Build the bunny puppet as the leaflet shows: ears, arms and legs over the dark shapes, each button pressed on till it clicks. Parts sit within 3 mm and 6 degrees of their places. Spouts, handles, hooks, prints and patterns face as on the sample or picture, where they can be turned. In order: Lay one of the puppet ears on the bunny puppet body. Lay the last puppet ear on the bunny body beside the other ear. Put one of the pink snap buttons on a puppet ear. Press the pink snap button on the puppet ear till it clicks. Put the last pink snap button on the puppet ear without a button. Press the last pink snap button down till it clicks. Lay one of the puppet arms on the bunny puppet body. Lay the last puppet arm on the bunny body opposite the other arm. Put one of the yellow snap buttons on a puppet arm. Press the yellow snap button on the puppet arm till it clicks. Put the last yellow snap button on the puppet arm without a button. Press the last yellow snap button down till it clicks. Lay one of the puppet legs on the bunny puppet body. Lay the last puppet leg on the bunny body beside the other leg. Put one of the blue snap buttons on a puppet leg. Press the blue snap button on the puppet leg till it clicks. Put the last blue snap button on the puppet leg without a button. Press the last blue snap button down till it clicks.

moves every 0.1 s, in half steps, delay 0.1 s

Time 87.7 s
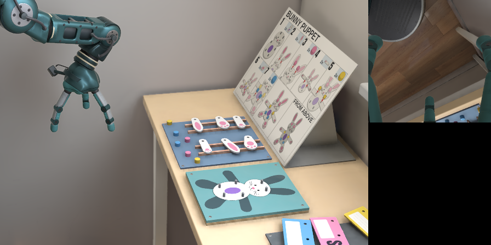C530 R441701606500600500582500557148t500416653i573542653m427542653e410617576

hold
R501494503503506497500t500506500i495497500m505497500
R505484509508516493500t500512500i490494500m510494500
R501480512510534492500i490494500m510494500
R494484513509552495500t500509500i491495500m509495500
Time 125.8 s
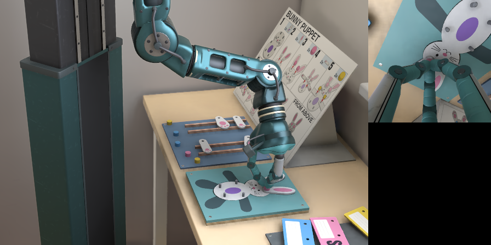C530 R556703541500600500467500594000t500494653i507504653m493504653e490619547

Rt500531477i463479464m537479465
Ri464479465m536479465
Rt500526483i469482474m531482474
hold
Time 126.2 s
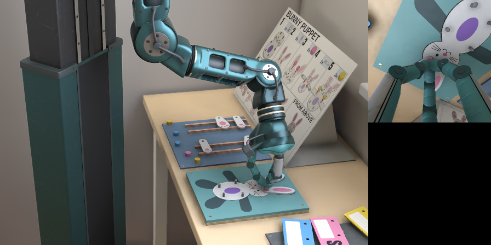C530 R556703541500600500467500594000t500494653i507504653m493504653e490619547

Rt500523485i472484477m528484477
Rt500510492i485491488m515491488
Rt500495498i501501497m499501497
Rt500490500i507504500m492504500
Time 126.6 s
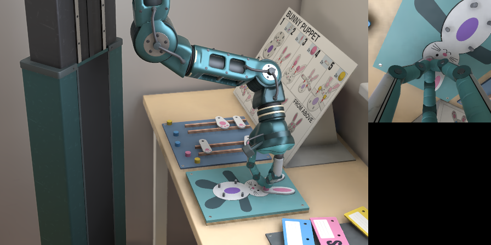C530 R556703541500600500467500594000t500493652i507504653m493504653e490619547

Ri508505501m492505501
hold
Ri503502500
Rt500499500
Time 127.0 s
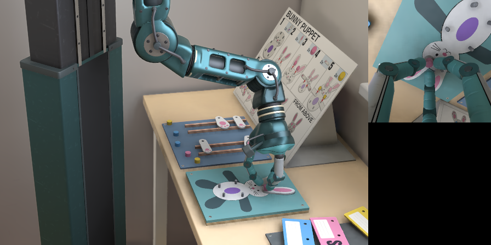C530 R556703541500600500467500594016t500484653i514508653m486508653e490619547

R502494499
R502484499
R492480506
R478486518
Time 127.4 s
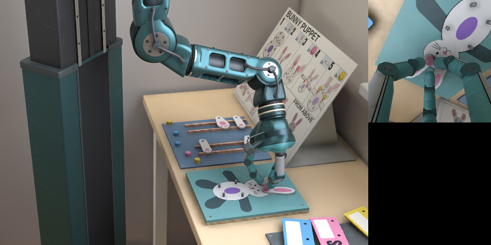C530 R556701541500600500467500594017t500483653i514508652m485509653e490619547

R458494537
R434498558
R415498573
R406500581
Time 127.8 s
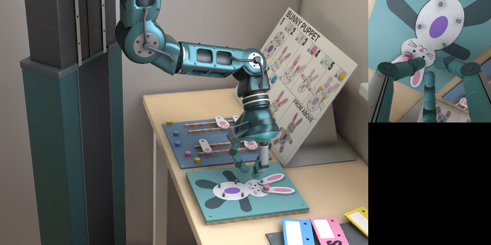C530 R546699550500600500467500594017t500483653i514508652m485509653e483619545

R400500586
R400502589
R403506586
R409514581
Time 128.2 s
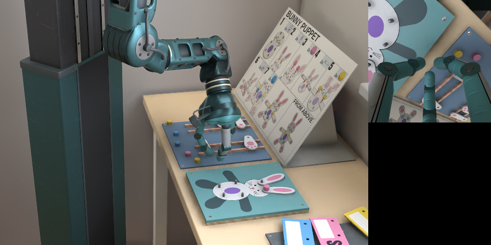C530 R528699565501600499467501594017t500483653i514508652m485509653e479618538

R423518567
R442518549
R465514530
R486506514
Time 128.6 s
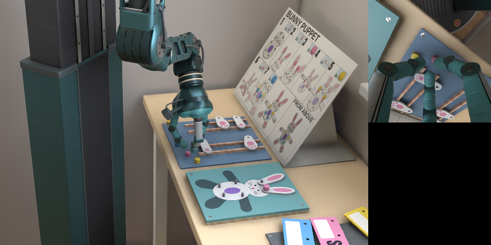C530 R511703579501600499467501594017t500483653i514508652m485509653e484619539

hold
hold
R500500500500500500500
hold
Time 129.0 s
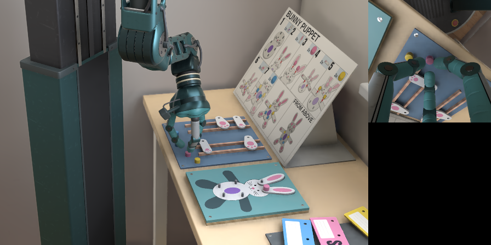C530 R510703580500600500467500594017t500483653i514508652m485509653e485619540

hold
R501510502
R500520500
R500522500
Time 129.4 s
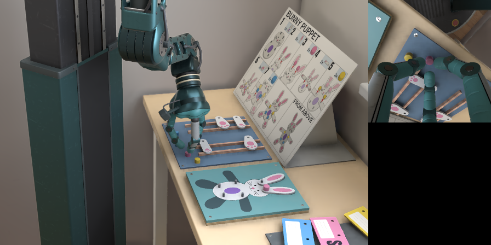C530 R510704580500600500467500594017t500483653i514508652m485509653e485619540

R500518500
R500514500
R500510500
hold
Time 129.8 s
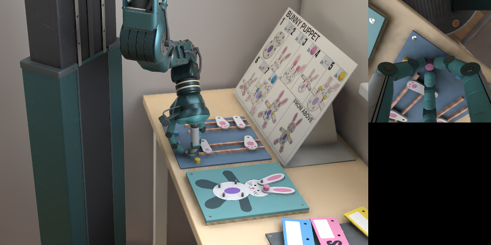C530 R510708580500600500467500594017t500483653i514508652m485509653e486619542

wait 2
Rt500505500i496498501m505497500
hold
Rt500506500i496498500m505497500
Rt500501499i498499499m502499499
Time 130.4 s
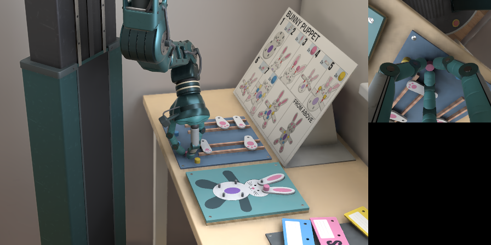C530 R510708580500600500467500594012t500486653i513507653m488507653e486619542

Rt500504497i494496496m506496496
Rt500505497i493496496m507496496
R500492500
R500476500m506497497
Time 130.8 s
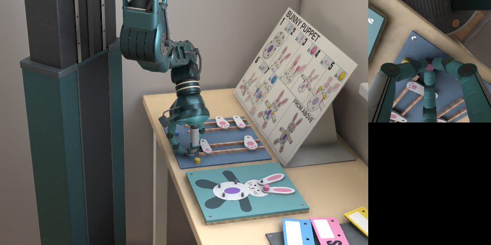C530 R510708580500600500467500594010t500487652i512507653m489506653e486619542

R506466495500494500500t500504498
R520462486500486500500
R541468472500472500500
R565480453500458500500
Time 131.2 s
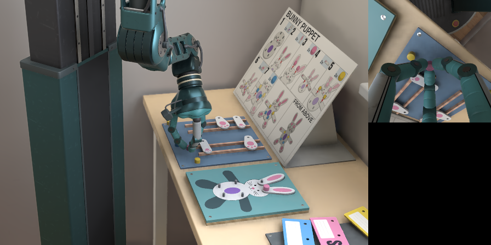C530 R512702579500600500462500593009t500487652i512507653m489506653e485619539

R580490440500446500500
R590496433502438499500
R596498428500432497500
R597500426500432497500
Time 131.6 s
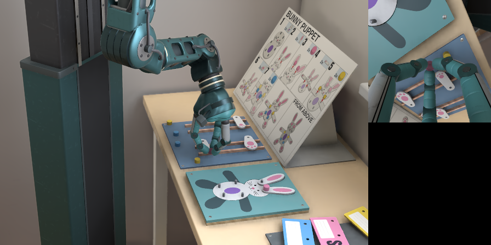C530 R527699568499600501433498574009t500487652i512507653m489506653e477618533

R593502430500434497500
R585504436500440497500
R574504445499450496500
R560502459499462496500
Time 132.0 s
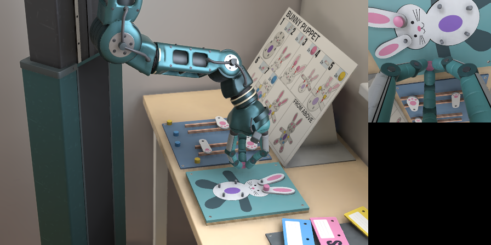C530 R545700554498600501407498537009t500487652i512507653m489506653e472618541

R539502471497476497500
R519500485499488498500
hold
hold
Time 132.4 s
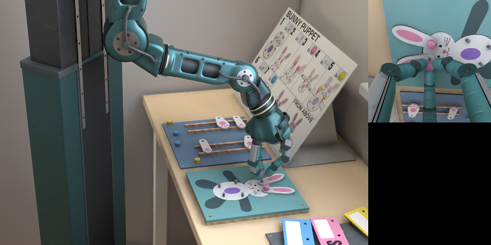C530 R554700548499600500402499518009t500487652i512507653m489506653e476618545

hold
R501508502
R500514503
R500518503
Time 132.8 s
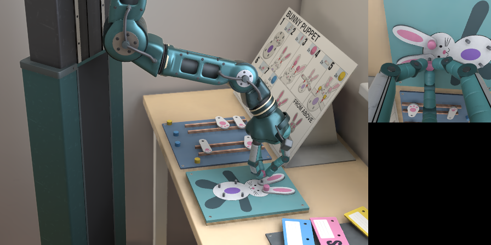C530 R554701548500600500402500518009t500487652i512507653m489506653e476618545

R500518500
R500514500
R500510500
hold
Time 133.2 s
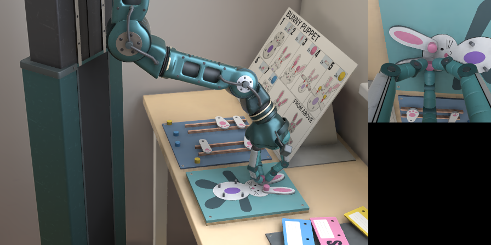C530 R554704548500600500402500518009t500487652i512507653m489506653e477619545

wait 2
Rt500502499i497498498m503498498
Rt500501500i499500500m501500500
Rt500499500i501501500m499500500
Rt500498500i502501500m498501500
Rt500497500i502501500m498501500
Rt500497500i503501500m497502500
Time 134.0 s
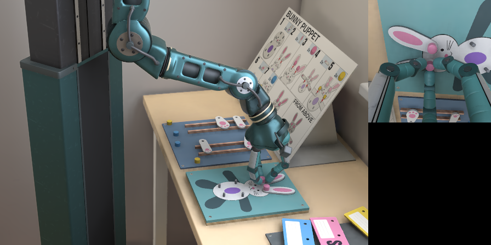C530 R554705548500600500402500518013t500486652i513508653m487507653e478619545

Rm497502500
Rt500498500
hold
hold
R500496500
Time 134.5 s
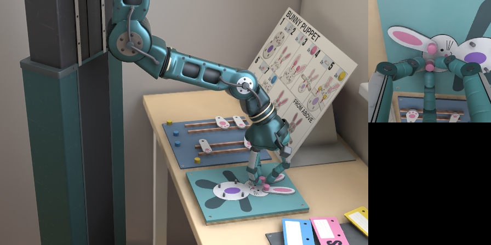C530 R554705548500600500402500518019t500482653i516509653m484509653e478619545

R500486500
R500482500
R499484498
R499490498
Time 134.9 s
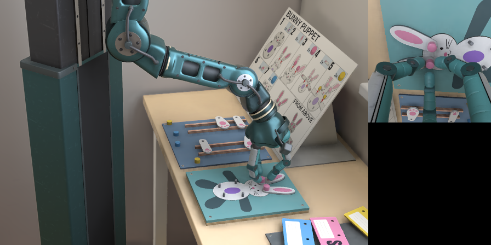C530 R554702548500600500402500518020t500482653i516509653m484509653e477618545

hold
hold
hold
Rt500505500i495497500m505497500
hold
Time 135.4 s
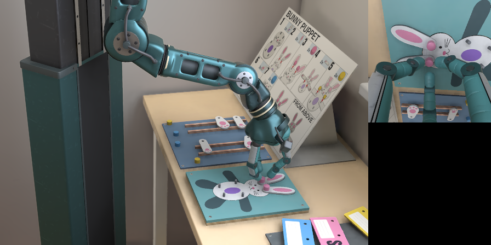C530 R554701548500600500402500518020t500482653i516509653m484509653e476618545

Rt500505500i495497500m505497500
Rt500505500i494497500m505497500
Rt500505500i495497500m505497500
Rt500505500i494497500m505497500
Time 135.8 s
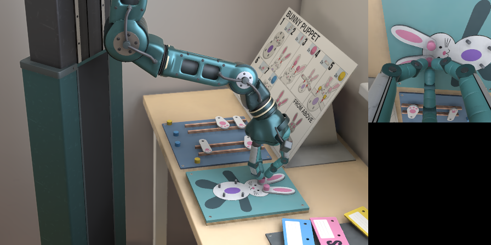C530 R554701548500600500402500518006t500489653i510506653m490506653e476618545

Rt500505500i495497499m506497499
Rt500504498i494496497m506496497
R500502500t500508495i489493493m511494493
R500506500t500505497i493496496m507496496
R500512500t500505498
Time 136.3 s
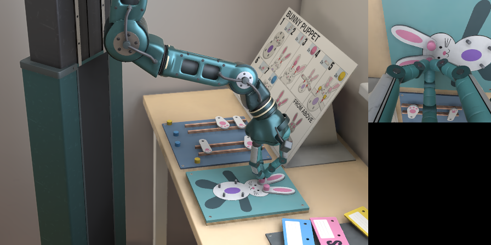C530 R554701548500600500402500518000t500492653i506504653m493504653e476618545

R500516500
R499518498
R499522498500500500500
R499524498
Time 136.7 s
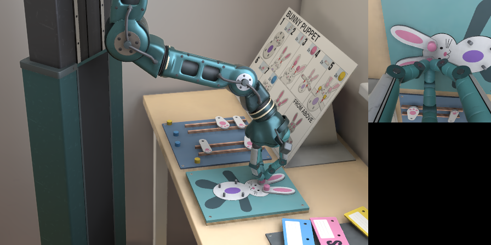C530 R554702548500600500402500518000t500492653i507504654m494504652e477618545

R499524498
R499518498t500504498m505497498
R499508498
R499502498
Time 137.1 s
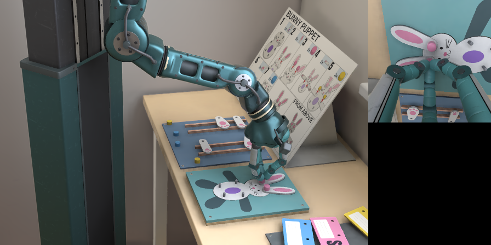C530 R554703548501600500402501518000t500492653i507504653m494504652e477618545

hold
R497502500
hold
hold
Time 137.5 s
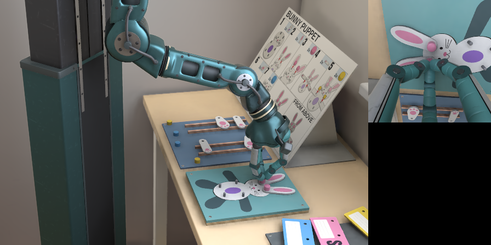C530 R554702548500600500402500518000t500492653i507504654m494504652e476619545

hold
Rt500502498i495497497m503498498
Rt500494499i503502498m496502499
Rt500485500i512507499m487507500
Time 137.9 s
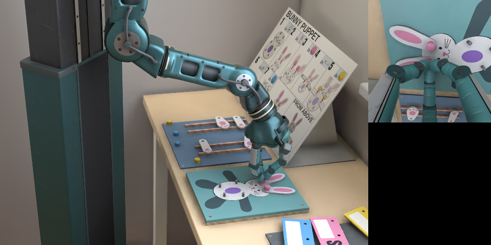C530 R554703548500600500402500518000t500492653i507504653m493504653e476618545

Rt500484500i515508499m485509500
hold
Rm494504500
hold
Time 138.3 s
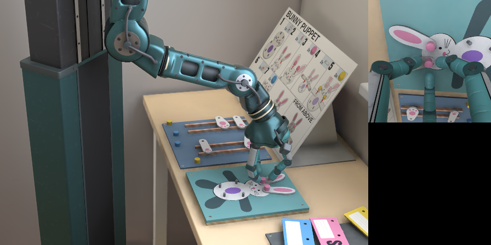C530 R554703548500600500402500518029t500476652i519511652m480511652e476618545

Rt500501500
R500494500t500501500
R500484500m501500500
R499480508500496500500i499500500
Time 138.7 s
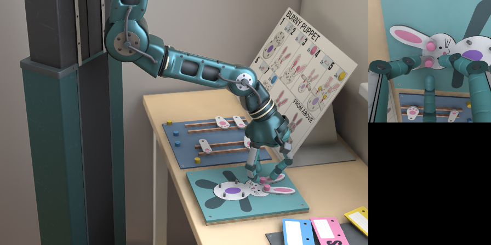C530 R554702548500600500402500518033t500476652i522512652m478512652e476618545

R497486525500490500500
R494494553500480500500
R491498582500468500500
R489498604500458500500
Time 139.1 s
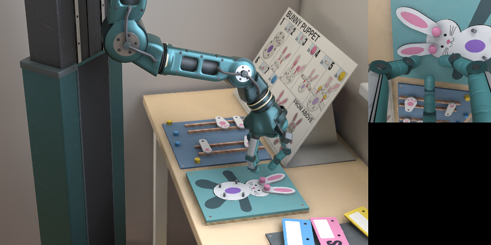C530 R553699556500600500400500509032t500476652i521512652m479512652e475618544

R489500620500454500500
R488500625501452502500
R488500628503450500500
R486500629503450500500
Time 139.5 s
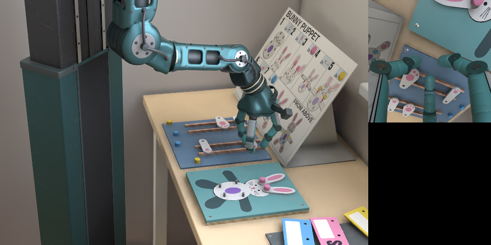C530 R551699579500600499403500476032t500476652i521512652m479512652e480619542

R486500629501450502500
R487504624501452502500
R489514617501454502500
R491518597503462500500
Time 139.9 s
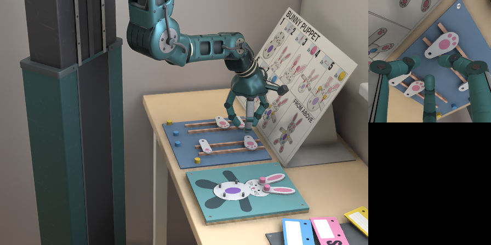C530 R548700605501600499417500444032t500476652i521512652m479512652e490619549

R494516572503472500500
R496512542501484502500
R498506517501492502500
hold
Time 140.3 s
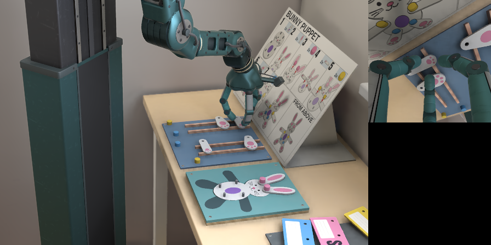C530 R547703618500600499428499431032t500476652i521512652m479512652e497618558

hold
hold
R500508500
R502518499
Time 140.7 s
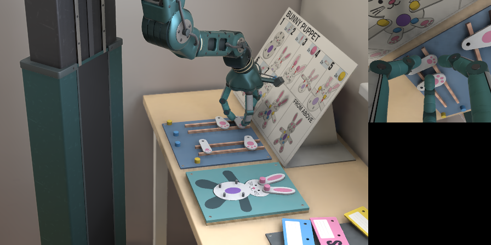C530 R547703618500600500428500430032t500476652i521512652m479512652e497618558

R500520497
R500518497
R500514500
R500508500
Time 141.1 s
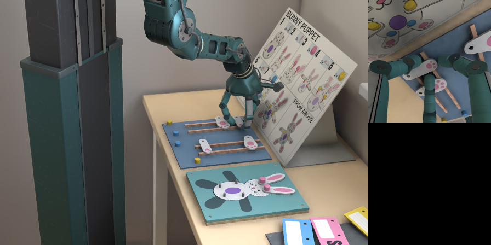C530 R547707618500600500428500430032t500476652i521512652m479512652e498617560

hold
R500502500
hold
hold
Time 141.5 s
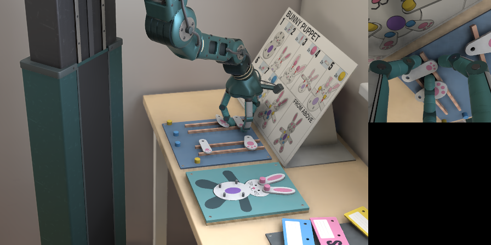C530 R547708618500600500428500430031t500476652i521512652m479512652e499617560

hold
hold
hold
Rt500502500i499499500m502499500
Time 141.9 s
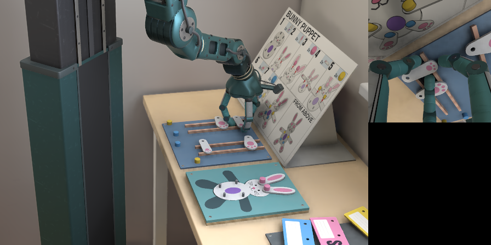C530 R547708618500600500428500430031t500476652i521512652m479512652e499617560

Rt500504500i497498500m504498500
Rt500504500
Rt500504500i497498500m504498500
Rt500499500i496498500m499500500
Rt500502499i498499499m503498498
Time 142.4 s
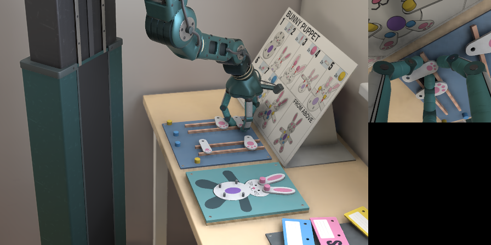C530 R547708618500600500428500430026t500479653i519511652m482511653e499617560

R500498500t500503498i497498498m505497497
R500486500t500504499
R500470500500502500500t500504499m504497499
R499464493500510500500
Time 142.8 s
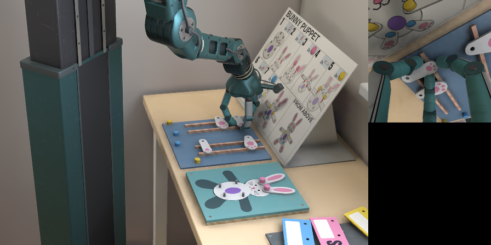C530 R547707618500600500428500430024t500479652i517510652m482510652e498617560

R496466485500522500500
R493476472500538500500
R493484462500552500500
R492492455500564500500
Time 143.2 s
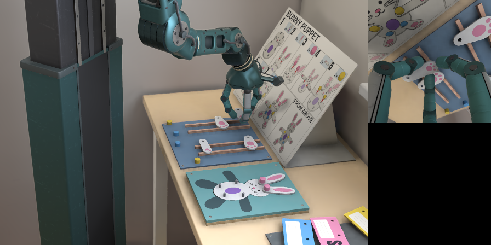C530 R546700615500600500419500442024t500480652i517510652m482510653e494618556

R491498451500572500500
R490500449500574500500
R490500449500576500500
R490500449500574500500
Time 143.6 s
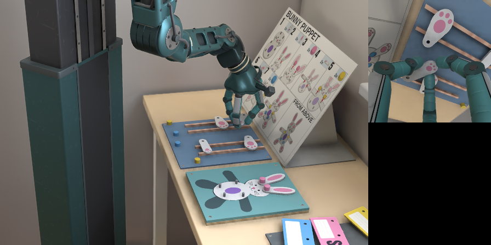C530 R544699605500600500401500486024t500480652i517510652m482510653e491619551

R490502449500574500500
R488502450500574500500
R491500451498574501500
R490500449498574501500
